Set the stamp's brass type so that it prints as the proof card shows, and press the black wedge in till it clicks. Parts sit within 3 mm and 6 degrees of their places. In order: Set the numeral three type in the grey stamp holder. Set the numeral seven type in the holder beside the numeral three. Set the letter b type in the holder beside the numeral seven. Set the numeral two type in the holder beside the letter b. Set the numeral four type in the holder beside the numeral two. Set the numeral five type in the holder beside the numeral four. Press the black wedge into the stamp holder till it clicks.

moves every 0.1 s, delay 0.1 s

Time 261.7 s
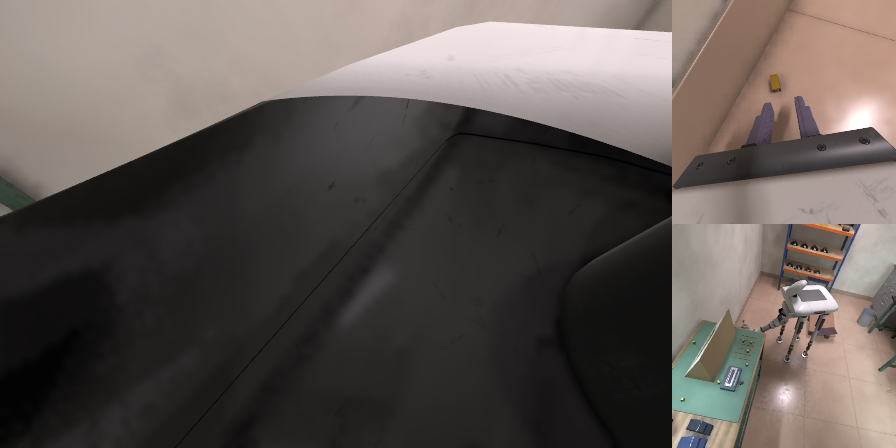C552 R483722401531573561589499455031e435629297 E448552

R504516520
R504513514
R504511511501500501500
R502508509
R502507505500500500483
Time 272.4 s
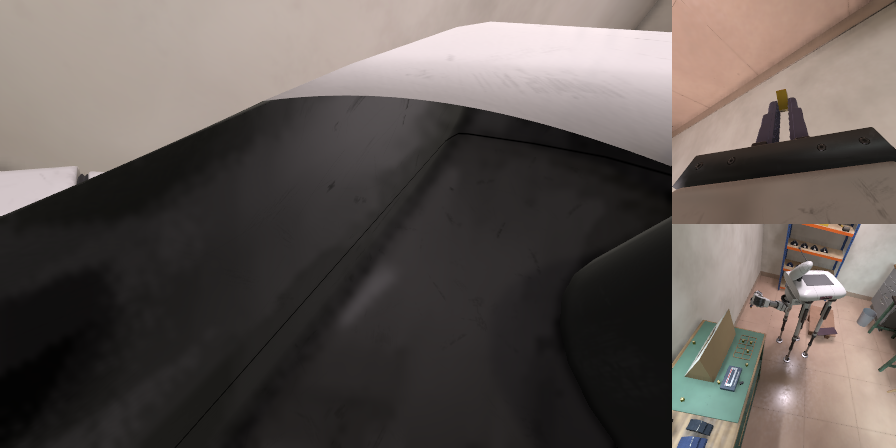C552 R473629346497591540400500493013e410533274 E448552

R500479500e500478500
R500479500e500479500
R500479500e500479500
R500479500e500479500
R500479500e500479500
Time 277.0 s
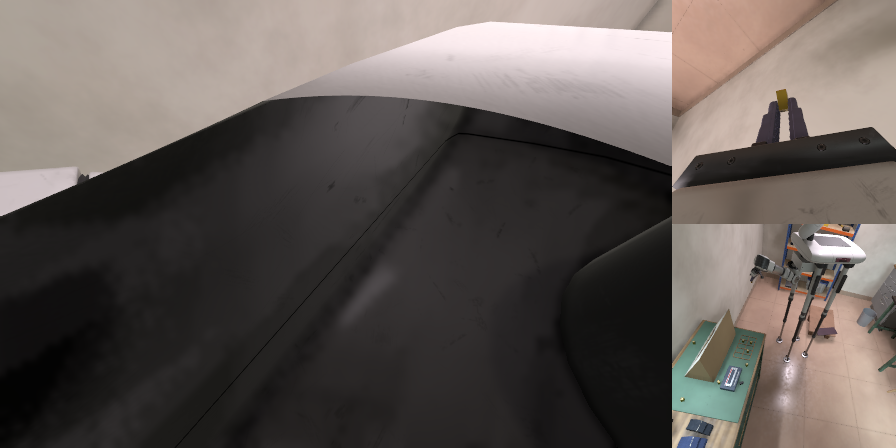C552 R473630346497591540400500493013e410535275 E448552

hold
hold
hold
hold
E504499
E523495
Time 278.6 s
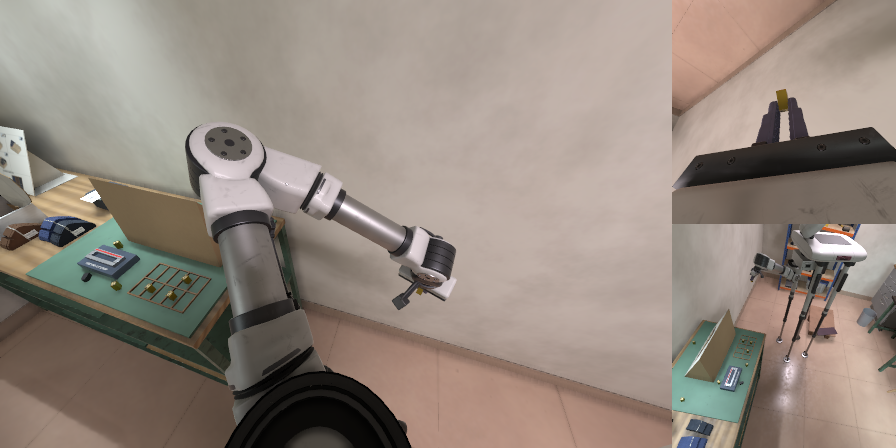C543 R557634331525591532422500563013e463538321 E491543

hold
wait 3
B501502500
B502505501
B503509502
B504513503
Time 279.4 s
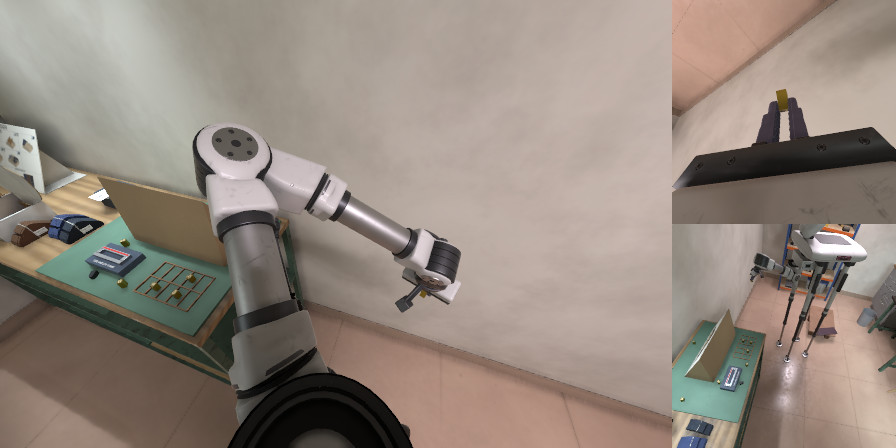C543 R557634330525591532423500563013e462539322 E491543

B506517504
B508521504
B509524505
B509527505
B510530506
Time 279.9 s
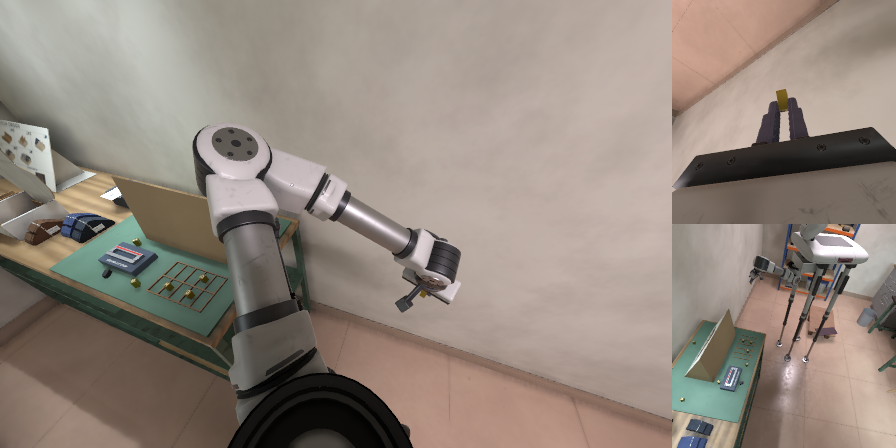C543 R557634330525591532423500563013e462538322 E491543

B512533506
B513536507
B513538508
B514540508
B515542509
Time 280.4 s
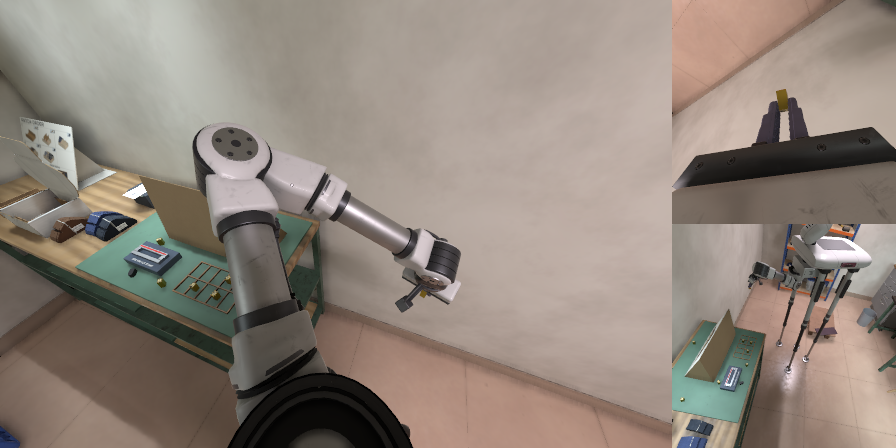C543 R557634330525591531423500563013e461538322 E491543

B515544509
B516545509
B516546509
B517547510
B517548510
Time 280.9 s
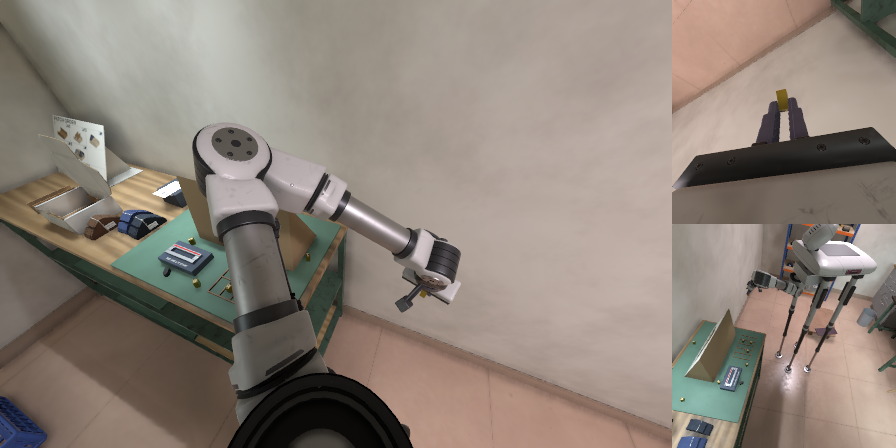C543 R557634330525591532423500563013e460539322 E491543

B517549510
B516548509
B516548509
B517547509
B517546510
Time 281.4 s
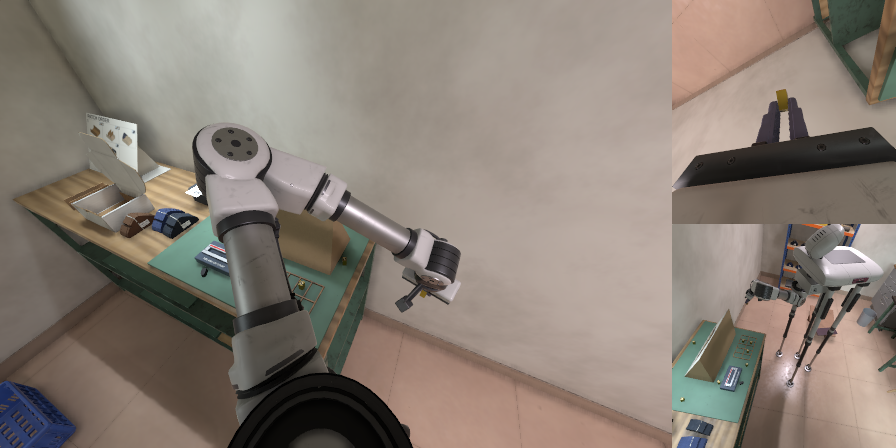C543 R557634331525591532423500563013e460539322 E491543

B516545509
B515544509
B514542508
B514539508
B513537508
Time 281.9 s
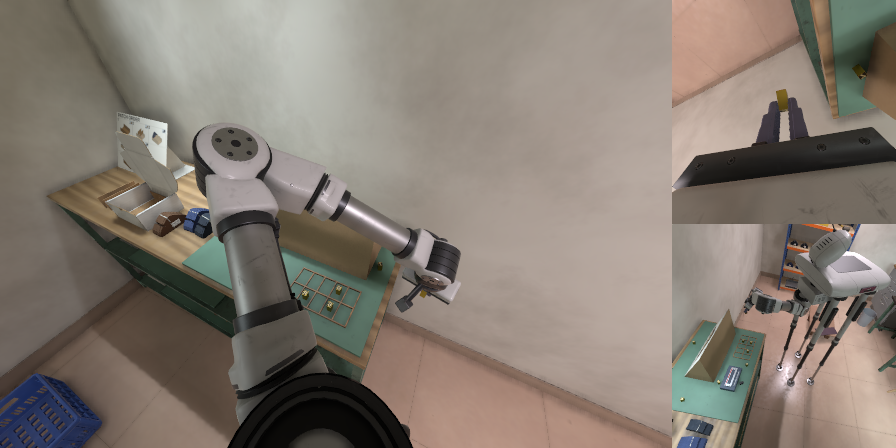C543 R558633330525591532423500563013e461539322 E491543

B512535507
B511532507
B510529506
B510526505
B508523504
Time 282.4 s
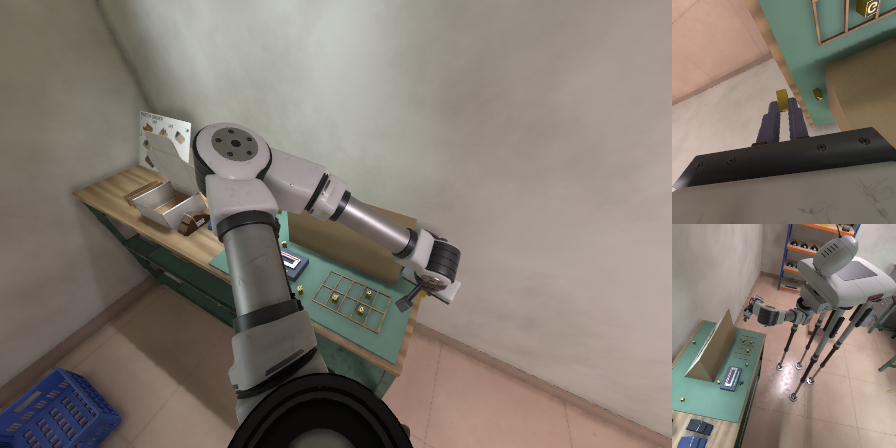C543 R558633330525591532423500563013e462539322 E491543

B507520504
B505516504
B505512503
B503508501
B502505500
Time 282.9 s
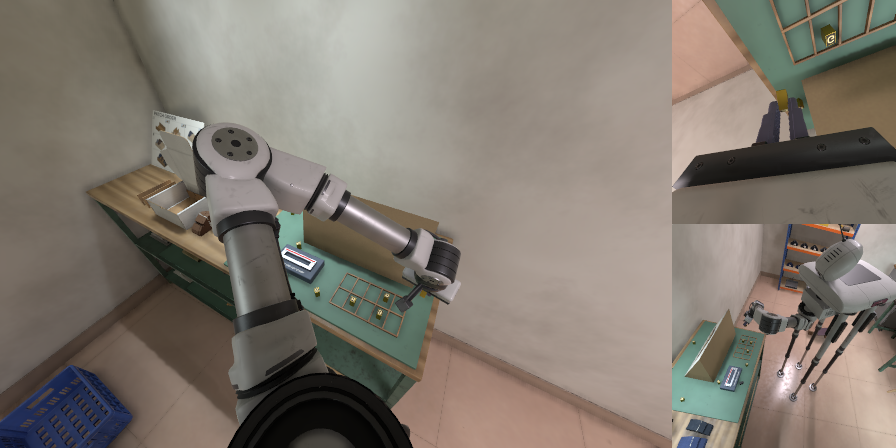C543 R558633330525591532423500563013e463539322 E491543

hold
hold
hold
R493500503e488509499
R483500507501499499500e473520497
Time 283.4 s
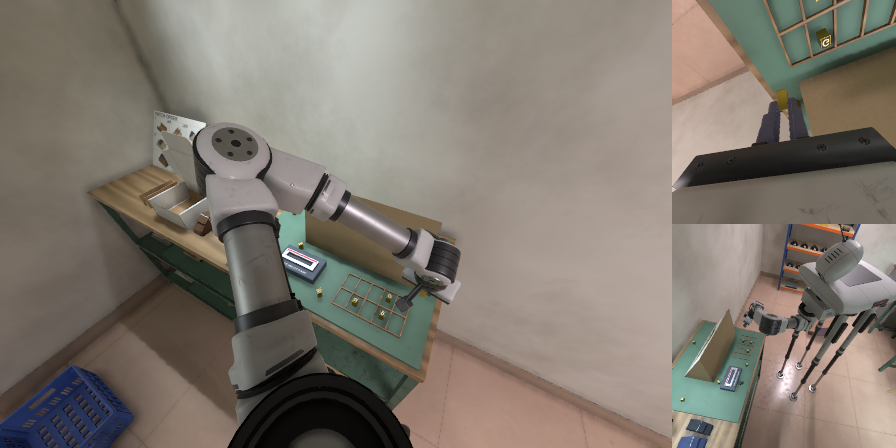C543 R557634330525591532423500563013e462540321 E491543

R471500513502499498500e453534491
R462500517504498498500e442542483
R455499521505498497500e441533470
R451499523506497496500
R450499524507497496500
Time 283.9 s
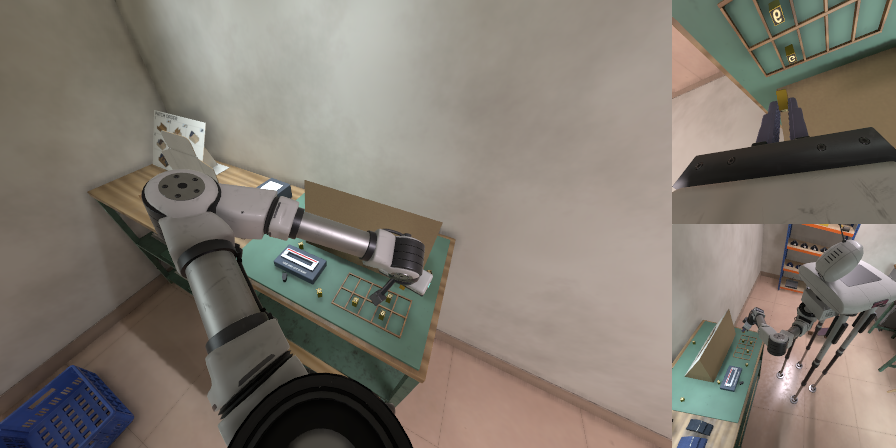C543 R540633339528588537421499561013e435554310 E491543

R451499523507496496500
R451499523508496495500
R451499523508496495500
R450499523508497495500
R450499524507497495500
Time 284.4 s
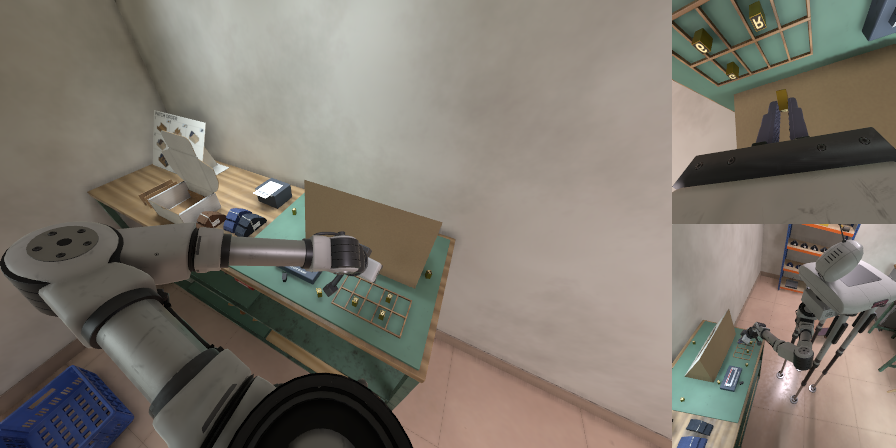C543 R515632351532580550417498556013e416557285 E491543

R450500523507496495500
R451500523507496495500
R450502523507497495500
R451505523506498496500
R457511520504498497500e498495487
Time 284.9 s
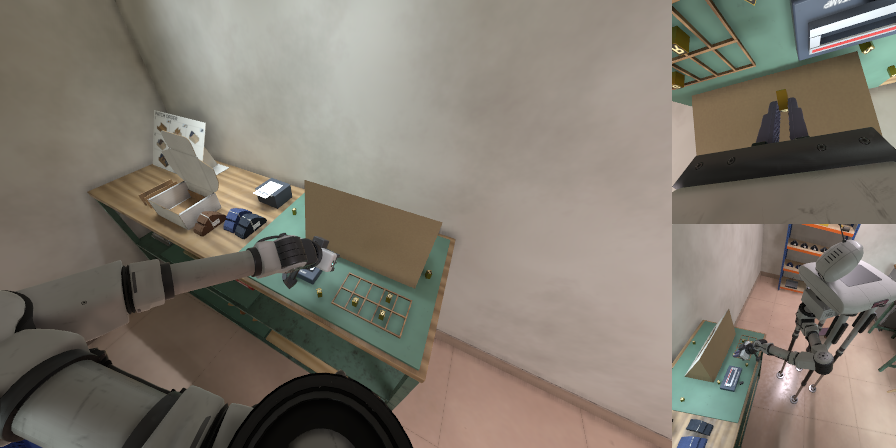C543 R489633363536570561414499551013e409559266 E491543

R466515515503498498500e500498496
R480515509502499499500e498506498
R492513503e497512499
R499508500e498510500
R500504500e498505499
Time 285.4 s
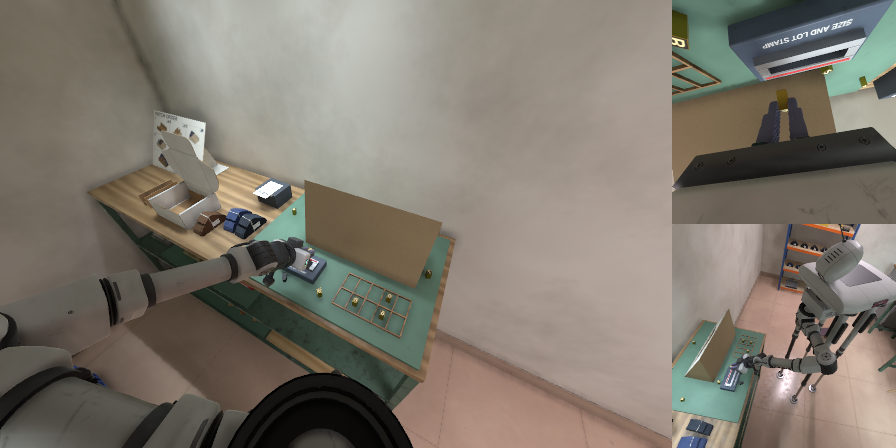C543 R478640368537567565413500550013e409561265 E491543

R500501500e499501499
hold
hold
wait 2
R498502495
R497504491501499499500
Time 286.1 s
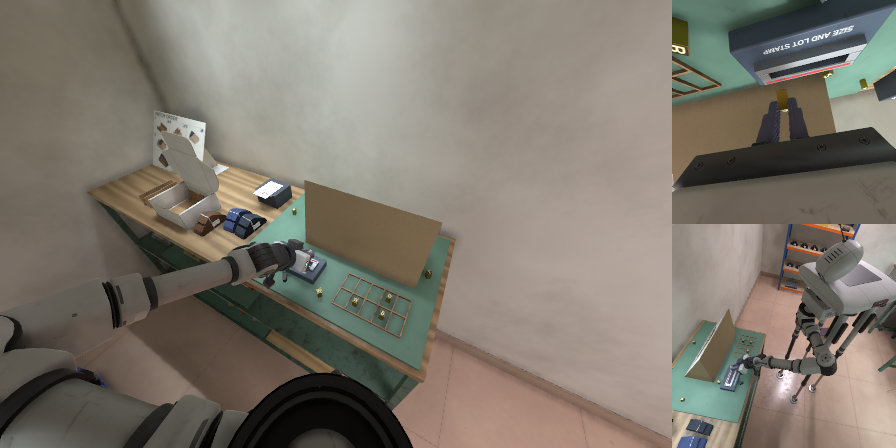C543 R477640368537567565413500550013e408561265 E491543

R497506492
R499508496
R500509499
R501508500
R501506500
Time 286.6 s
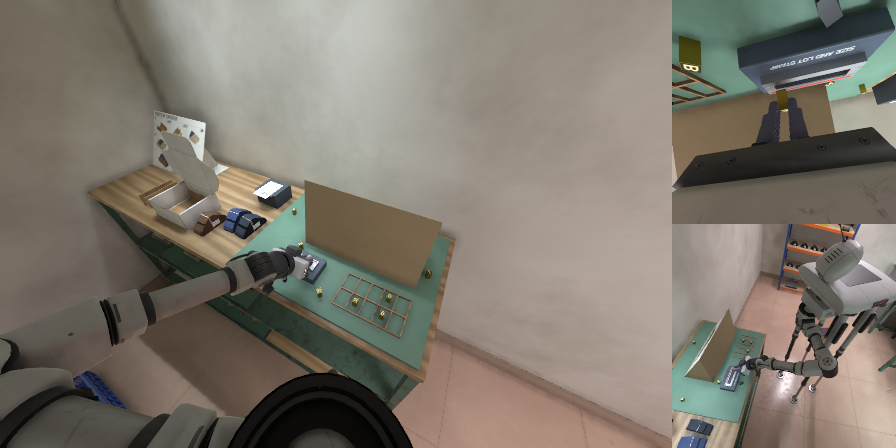C543 R477644365537566566413500549013e407568261 E491543

R500506500
R500507500
R501507500
R502507500
R502505500
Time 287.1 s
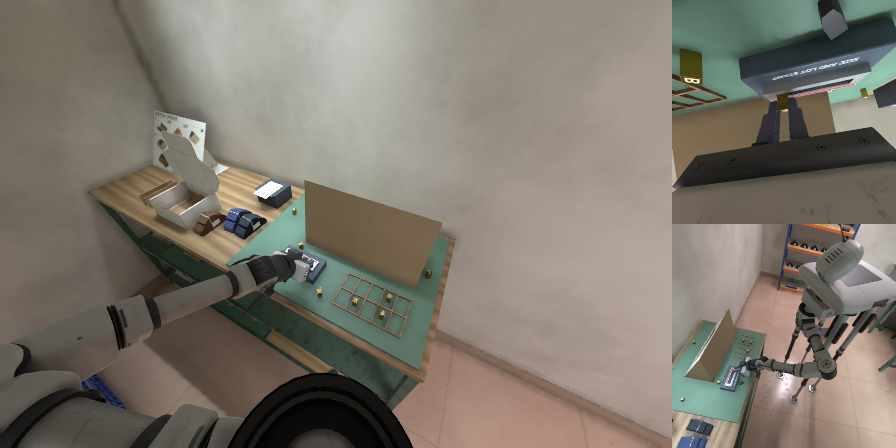C543 R477647365536566565413500549013e406571262 E491543

hold
R501501499
hold
hold
R501501500500500500517
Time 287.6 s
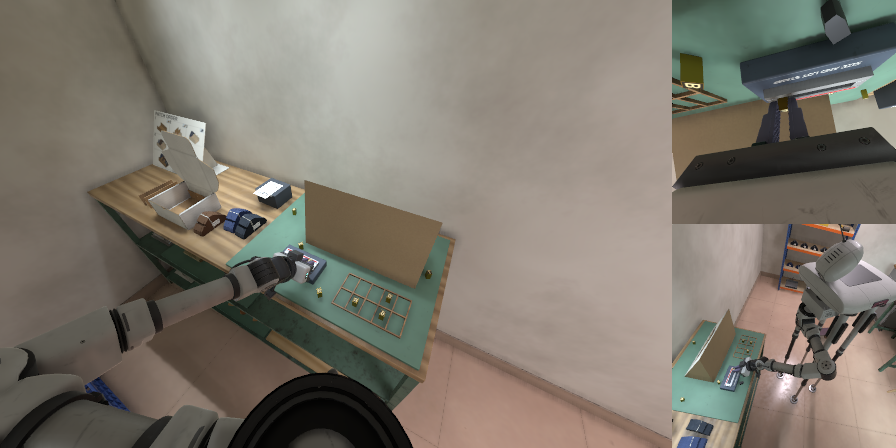C543 R477648365536566566413500548013e406573261 E491543

hold
hold
hold
hold
hold
hold
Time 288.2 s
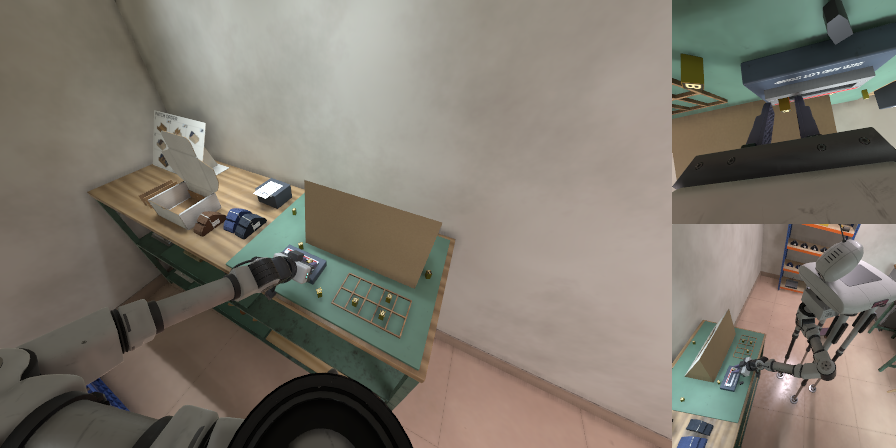C543 R477648365536566566413500549030e406573261 E491543

hold
R500491500
R501481500500500500497
R503468498498498499500
R509461496496496498500
R524463491492492498500
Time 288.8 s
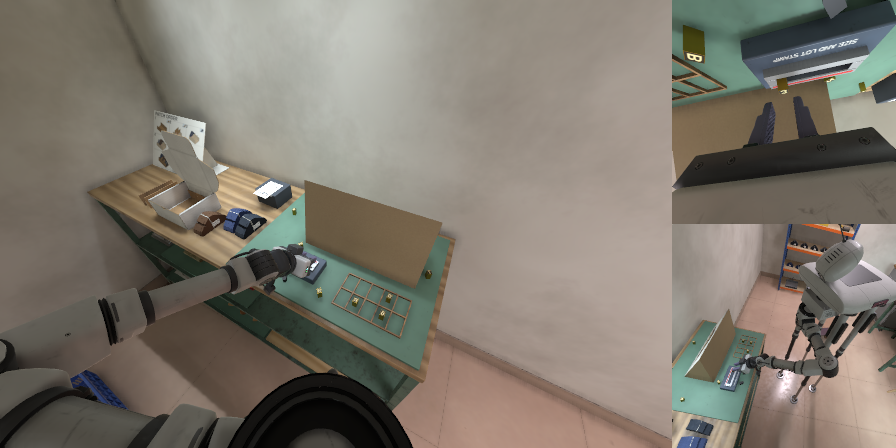C543 R479637364535567565411502546027e408562261 E491543

R540471485489488497500
R549482481487484497500
R550490480487482497500
R549495480487481497500
R548497480487480497500
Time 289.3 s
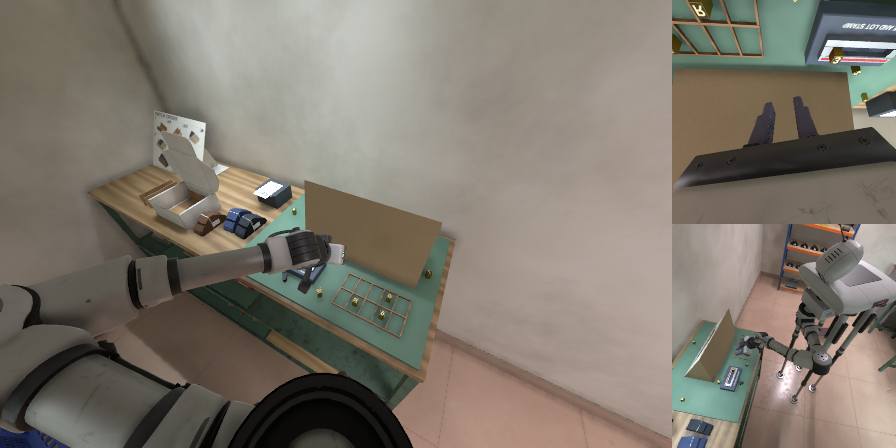C543 R501628355522579557403514519027e412560278 E491543

R546499480487479497500
R545500480488478498500
R544501481489477499500
R544501482490476500500
R543501482490476500500
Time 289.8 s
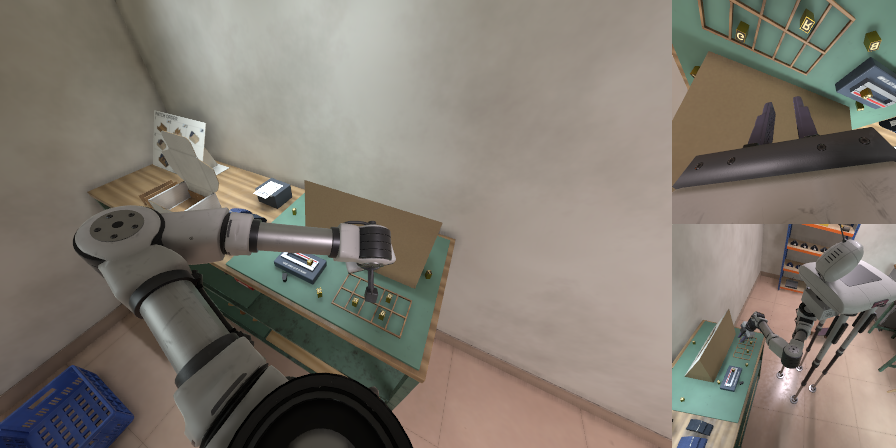C543 R524628345505589545404517477027e434559310 E491543

R543501483491475501500
R543501484492475501500
R544501485494475502500
R544501487495475503500
R545500489496475504500
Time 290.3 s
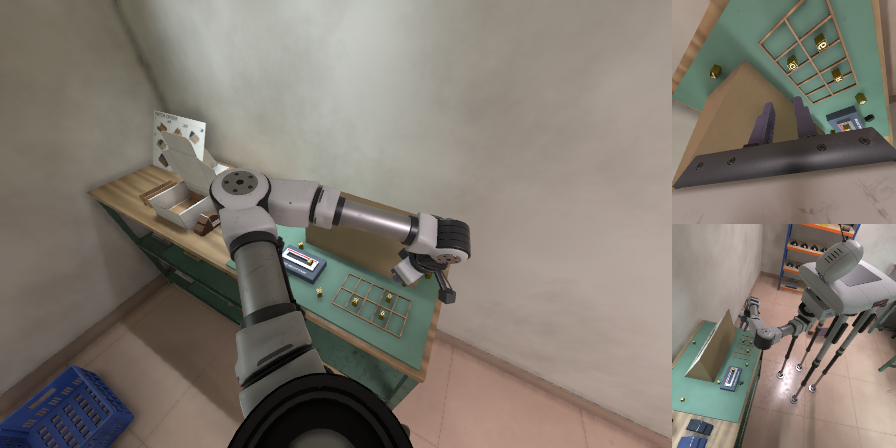C543 R546628337485594531423509437027e467558331 E491543

R546500492497475504500
R547500497497475505500
R546500506498476505500e565497504
R543500516500477506500e562492498
R535500530501478506500e554498496
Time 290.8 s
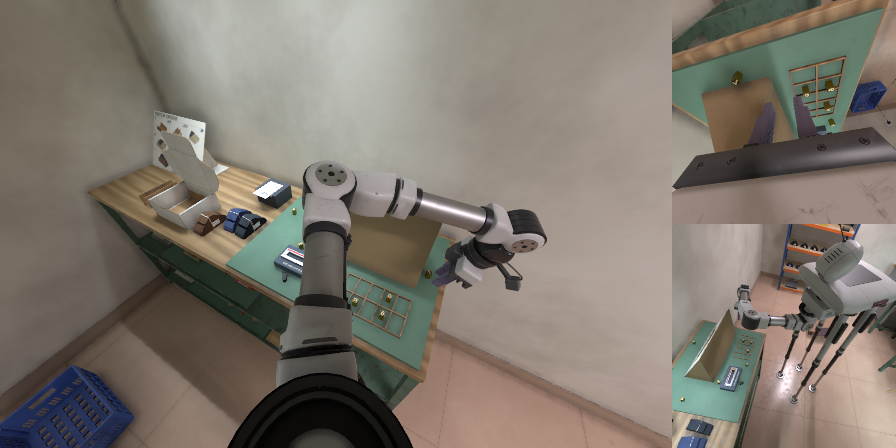C543 R569628338466593516457500410027e501558335 E491543

R527501538501479506500e545503495
R514502530501487504500e527502496
R505501513501495501500e510499498
hold
hold
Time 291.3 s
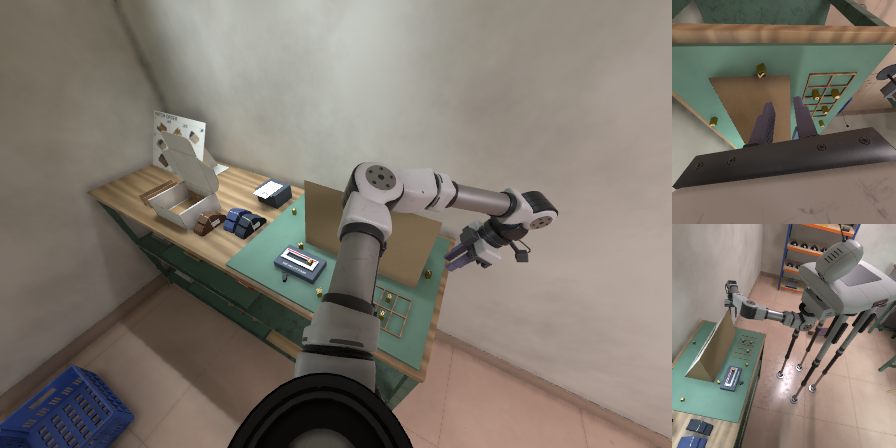C543 R577629349458590509476499403027e514559333 E491543

hold
hold
Re502493498
Re506479493
R500499501e510468488
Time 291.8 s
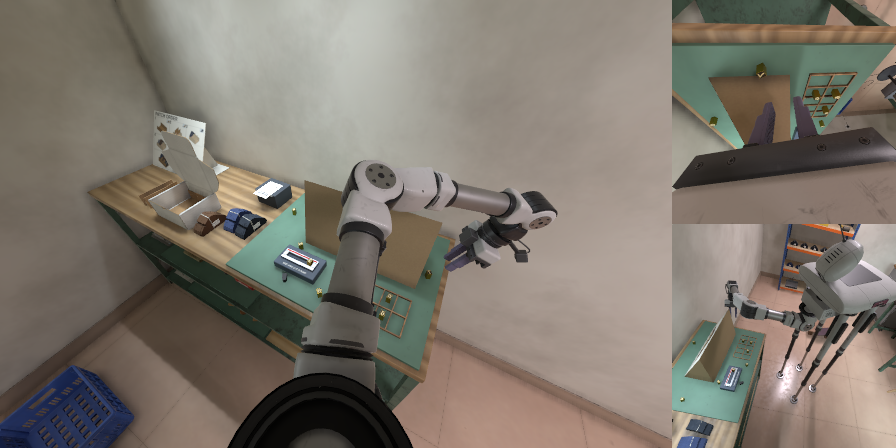C543 R577629349458590509475499403027e515555332 E491543

Re512465485
Re514468484
Re515471483
Re515473482
R500499501e512479485
